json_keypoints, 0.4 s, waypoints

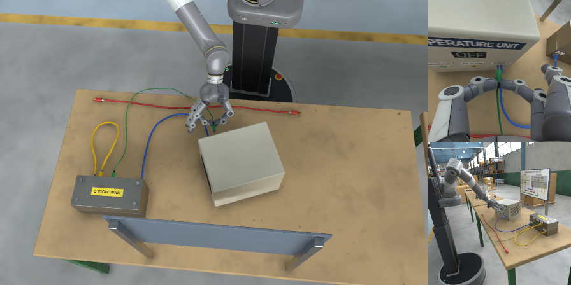R 568 -86 997, 67 6 -74, 30 -93 19, 4, tips 0 -16 159, 30 94 177, 0 11 161, -30 94 177. Base. Camera 1247 93 2408, -39 -10 -91, -19 98 -3
{"arm": {"points": [488.1, -93.6, 1086.0, 564.3, -74.9, 994.4, 571.5, -97.1, 999.0], "thumb": [0.0, -16.1, 158.7], "index": [30.3, 93.9, 176.6], "middle": [0.0, 10.9, 160.7], "ring": [-30.3, 94.1, 176.6]}, "base": [0.0, 0.0, 0.000]}

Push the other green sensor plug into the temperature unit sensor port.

{"arm": {"points": [450.3, -31.2, 1063.5, 522.7, -1.7, 971.9, 530.7, -19.9, 974.6], "thumb": [0.0, -8.1, 153.7], "index": [30.3, 92.7, 177.0], "middle": [0.0, -1.0, 153.7], "ring": [-30.3, 92.6, 177.1]}}
